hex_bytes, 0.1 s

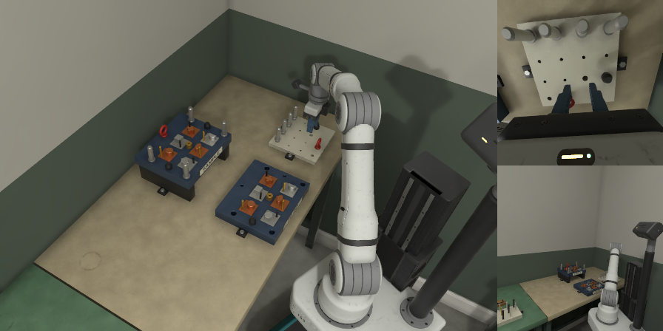R 269 1069 1169, 0 100 0, 50 0 87, 32. Base. Camera 1142, 3 74 67, 100 -4 0

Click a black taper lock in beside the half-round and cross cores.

8058A482A800800800B65800800800
